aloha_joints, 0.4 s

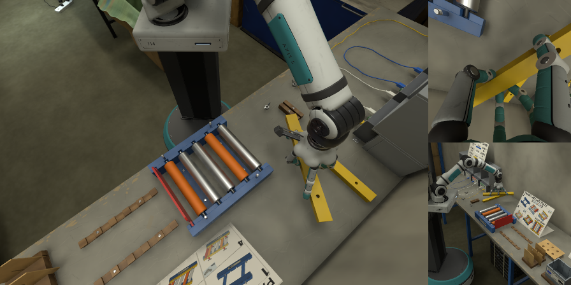R joints -43 51 76 9 49 -63, 529 477 145, -2 14 -99, -19 97 14, 33, tips 0 -25 146, 90 -29 145, 14 20 146, -14 20 146, -100 -32 140. Torso joints 744. Camera 759 256 721, -43 -10 -90, -9 99 -7
[-0.749, 0.884, 1.323, 0.154, 0.863, -1.107, 0.21, 0.000, -0.025, 0.146, 0.090, -0.029, 0.145, 0.014, 0.020, 0.146, -0.014, 0.020, 0.146, -0.100, -0.032, 0.140, 0.744]

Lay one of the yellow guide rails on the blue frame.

[-0.629, 0.756, 1.538, 0.398, 0.679, -1.189, 0.12, 0.000, -0.011, 0.139, 0.089, -0.029, 0.145, 0.010, 0.008, 0.140, -0.010, 0.009, 0.141, -0.093, -0.030, 0.143, 0.744]
